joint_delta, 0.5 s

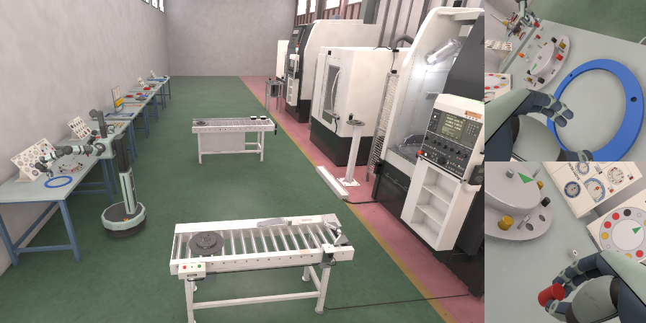R joints 139 80 43 138 58 19 -50, 403 -282 953, 0 0 -100, 98 21 0, 12, tips 12 28 104, 20 54 106, 5 51 104, -9 34 50. L joints 123 46 19 61 26 -75 -138, 502 404 968, -1 0 -100, 0 100 0, 41, tips 13 -12 104, 20 -66 105, 5 -67 105, -8 -34 56. Torso joints 738. Base. Camera -1120 3157 2307, -12 -91 -41, -99 12 1

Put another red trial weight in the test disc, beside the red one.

R369110583445419553788488t503517494i498490496m500494498r500501497 L502502499503501501499501t500500500i500500500m500500500r500500500 B500500500
